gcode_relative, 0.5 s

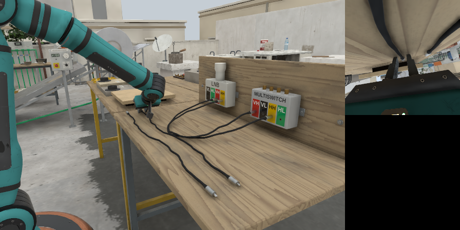R 454 479 16, -29 73 -61, -93 -36 0, 23. Camera 525 -599 317, 6 95 -30, 100 -8 -3

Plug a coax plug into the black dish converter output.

G91 G1 X1.3 Y-0.4 Z13.6 A0.0 B0.0 C0.0 S0.0
